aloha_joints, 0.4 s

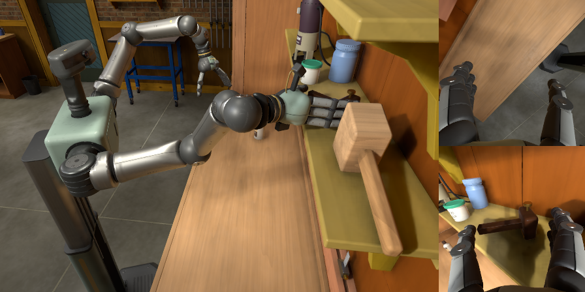R joints 94 0 36 80 38 -101 15, 719 -420 1702, 95 28 -13, 28 -96 -1, 126, tips 0 -76 145, 23 74 147, 0 74 147, -23 74 146. L joints 149 34 -129 86 -76 47 152, 577 243 1462, 18 -21 -96, -95 -27 -12, 126, tips 0 76 145, 23 -74 147, 0 -74 147, -23 -74 147. Torso joints 927. Camera 352 -962 2009, 16 80 -58, 98 -21 -2
[2.595, 0.602, -2.250, 1.493, -1.320, 0.824, 2.660, 1.00, 0.000, 0.076, 0.145, 0.023, -0.074, 0.147, 0.000, -0.074, 0.147, -0.023, -0.074, 0.147, 1.632, -0.006, 0.631, 1.400, 0.660, -1.758, 0.269, 1.00, 0.000, -0.076, 0.145, 0.023, 0.074, 0.147, 0.000, 0.074, 0.147, -0.023, 0.074, 0.146, 0.927]

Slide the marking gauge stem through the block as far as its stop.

[2.595, 0.602, -2.249, 1.494, -1.320, 0.823, 2.661, 1.00, 0.000, 0.076, 0.145, 0.023, -0.074, 0.147, 0.000, -0.074, 0.147, -0.023, -0.074, 0.147, 1.610, -0.009, 0.619, 1.433, 0.665, -1.783, 0.275, 1.00, 0.000, -0.075, 0.145, 0.023, 0.074, 0.146, 0.000, 0.074, 0.147, -0.023, 0.074, 0.147, 0.927]
